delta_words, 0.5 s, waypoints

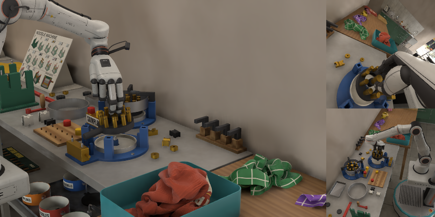R -187 557 1703, 0 100 -3, 31 -3 -95, 19, tips 22 45 176, 35 87 178, 9 85 178, -15 61 80, -31 60 72. Base. Camera 1513, 0 31 95, 100 1 0

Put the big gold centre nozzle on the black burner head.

R left 3 down 35 away 1 tipnear 4 tipleft 3 close 15t503521493i496485494m499491496r501500500l501500500
